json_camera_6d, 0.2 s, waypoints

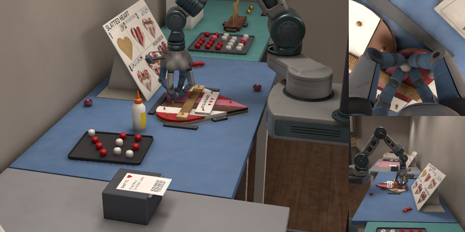R 8 -79 1977, 1 91 41, 41 -38 83, 15, tips 0 -19 156, 17 0 155, 0 16 155, -18 0 155. Base. Camera 783, -1 -91 -41
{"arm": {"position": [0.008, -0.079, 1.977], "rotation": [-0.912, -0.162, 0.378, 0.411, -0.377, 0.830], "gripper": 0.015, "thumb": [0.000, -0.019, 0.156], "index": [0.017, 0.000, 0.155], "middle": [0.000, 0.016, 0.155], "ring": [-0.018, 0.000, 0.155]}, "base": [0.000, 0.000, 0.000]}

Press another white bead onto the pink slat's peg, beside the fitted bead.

{"arm": {"position": [0.008, -0.080, 1.977], "rotation": [-0.911, -0.157, 0.380, 0.411, -0.379, 0.829], "gripper": 0.001, "thumb": [0.000, -0.014, 0.154], "index": [0.009, 0.000, 0.151], "middle": [0.000, 0.008, 0.151], "ring": [-0.010, 0.000, 0.151]}, "base": [0.000, 0.000, 0.000]}
